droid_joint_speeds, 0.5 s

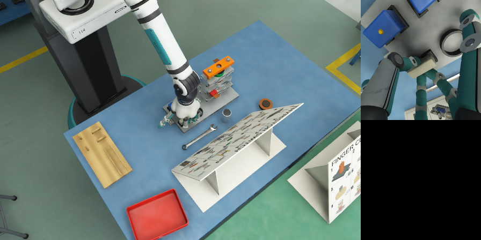R joints -6 51 91 1 39 11, 634 60 37, -1 1 -100, 99 -10 -2, 14, tips 0 -15 146, 91 -30 145, 7 12 145, -8 13 145, -100 -33 140. Torso joints 723. Base. Camera 1035 -326 1025, -36 33 -87, 67 74 0

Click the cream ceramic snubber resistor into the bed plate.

[0.00, 0.00, 0.00, 0.00, 0.00, 0.00, 0.88, 0.000, -0.058, 0.032, 0.000, 0.000, 0.000, 0.029, 0.042, 0.026, -0.026, 0.042, 0.025, 0.000, 0.000, 0.000, 0.000, 0.000, 0.000, 0.000]
